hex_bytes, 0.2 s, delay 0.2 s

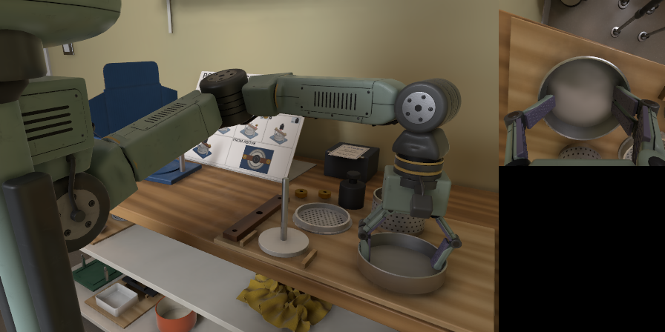R 242 326 484, 0 100 0, -95 0 30, 101. Base. Camera 356, 0 33 94, 100 0 0

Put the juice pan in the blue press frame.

80080075F800800800273800800800
